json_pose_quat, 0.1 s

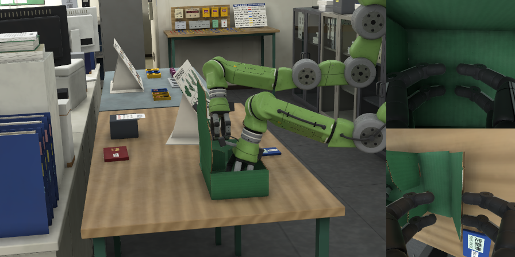R 576 -209 66, 0 40 -92, 2 -92 -40, 36, tips 19 -29 131, 18 23 128, -18 23 127, -18 -30 131. L 576 68 7, 34 1 -94, 2 -100 0, 13, tips 19 15 131, 18 -14 130, -18 -14 130, -18 14 130. Base. Camera 790 1611 605, -6 -96 -26, -100 8 -4
{"right": {"position": [0.576, -0.209, 0.066], "rotation": [0.203, -0.979, -0.008, -0.003], "gripper": 0.036, "thumb": [0.019, -0.029, 0.131], "index": [0.018, 0.023, 0.128], "middle": [-0.018, 0.023, 0.127], "ring": [-0.018, -0.030, 0.131]}, "left": {"position": [0.576, 0.068, 0.007], "rotation": [0.002, -0.985, -0.008, -0.173], "gripper": 0.013, "thumb": [0.019, 0.015, 0.131], "index": [0.018, -0.014, 0.130], "middle": [-0.018, -0.014, 0.130], "ring": [-0.018, 0.014, 0.130]}, "base": [0.000, 0.000, 0.000]}

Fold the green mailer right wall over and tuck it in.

{"right": {"position": [0.577, -0.216, 0.061], "rotation": [0.195, -0.981, -0.007, 0.003], "gripper": 0.034, "thumb": [0.019, -0.030, 0.130], "index": [0.018, 0.021, 0.128], "middle": [-0.018, 0.020, 0.129], "ring": [-0.018, -0.030, 0.130]}, "left": {"position": [0.575, 0.069, -0.007], "rotation": [0.003, -0.985, -0.009, -0.174], "index": [0.018, -0.015, 0.130], "middle": [-0.018, -0.020, 0.136], "ring": [-0.018, 0.028, 0.137]}, "base": [0.000, 0.000, 0.001]}
